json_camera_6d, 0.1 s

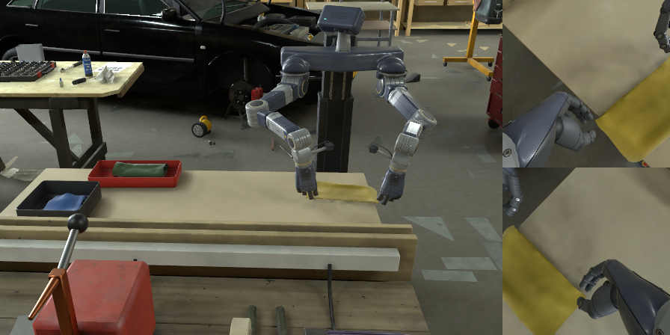R 231 83 1875, 17 39 90, 10 91 -41, 16, tips 15 31 124, 24 62 125, 7 62 125, -10 41 66, -22 39 59. L 488 99 1834, 3 39 92, 29 -88 36, 16, tips 15 -31 125, 23 -63 126, 6 -62 125, -10 -41 66, -21 -39 60. Base. Camera 1744, -1 -90 -43
{"right": {"position": [0.231, 0.083, 1.875], "rotation": [0.980, -0.159, -0.118, 0.097, 0.906, -0.413], "gripper": 0.016, "thumb": [0.015, 0.031, 0.124], "index": [0.024, 0.062, 0.125], "middle": [0.007, 0.062, 0.125], "ring": [-0.010, 0.041, 0.066], "little": [-0.022, 0.039, 0.059]}, "left": {"position": [0.488, 0.099, 1.834], "rotation": [-0.956, -0.260, 0.138, 0.293, -0.884, 0.365], "gripper": 0.016, "thumb": [0.015, -0.031, 0.125], "index": [0.023, -0.063, 0.126], "middle": [0.006, -0.062, 0.125], "ring": [-0.010, -0.041, 0.066], "little": [-0.021, -0.039, 0.060]}, "base": [0.000, 0.000, 0.000]}

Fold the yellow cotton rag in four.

{"right": {"position": [0.239, 0.079, 1.872], "rotation": [0.983, -0.175, -0.057, 0.136, 0.899, -0.416], "gripper": 0.034, "thumb": [0.015, 0.021, 0.124], "index": [0.024, 0.072, 0.125], "middle": [0.007, 0.072, 0.125], "ring": [-0.010, 0.041, 0.066], "little": [-0.021, 0.040, 0.059]}, "left": {"position": [0.493, 0.094, 1.838], "rotation": [-0.943, -0.281, 0.178, 0.331, -0.848, 0.414], "gripper": 0.026, "thumb": [0.015, -0.026, 0.125], "index": [0.023, -0.068, 0.126], "middle": [0.006, -0.067, 0.125], "ring": [-0.010, -0.041, 0.065], "little": [-0.021, -0.039, 0.060]}, "base": [0.000, 0.000, 0.000]}
